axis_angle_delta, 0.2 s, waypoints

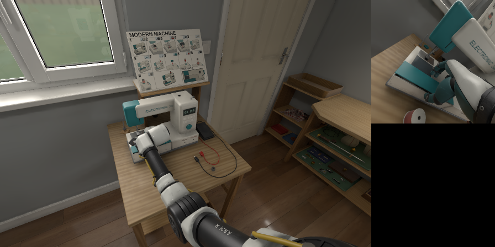R 704 -254 811, 21 -5 -98, 97 -14 21, 55, tips 15 11 124, 23 81 125, 7 81 125, -10 41 64, -21 39 58. Base. Head -33 34. Camera 101 -51 1415, 65 -45 -61, -54 -84 4

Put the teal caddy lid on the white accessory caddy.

position: -0.8 0.0 1.5; gripper: 5.4; thumb: 0.0 0.1 0.0; index: 0.0 0.0 0.0; middle: 0.0 -0.1 0.0; ring: 0.0 0.0 0.2; little: 0.0 0.0 0.1
base: 0.0 0.0 0.0
head: 0.2 0.0
